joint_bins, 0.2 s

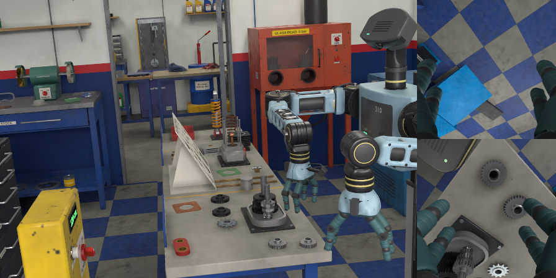R joints 91 14 -96 103 90 -85 52, 377 27 930, -1 -1 -100, 79 61 -1, 80, tips 18 -48 131, 19 48 131, -19 48 131, -19 -47 131. L joints 66 88 -58 97 -90 98 149, 413 491 1001, 0 0 -100, -77 64 0, 110, tips 19 63 131, 19 -63 131, -19 -63 131, -19 63 131. Torso joints 691. Base. Camera 890 1454 1517, -16 -96 -24, -98 18 -7

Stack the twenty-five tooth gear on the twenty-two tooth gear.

116 115 118 115 116 137 121 184 128 128 128 128 128 128 128 128 128 128 128 128 128 128 128 128 128 128 128 252 128 128 128 128 128 128 128 128 128 128 128 128 128 128 128 128
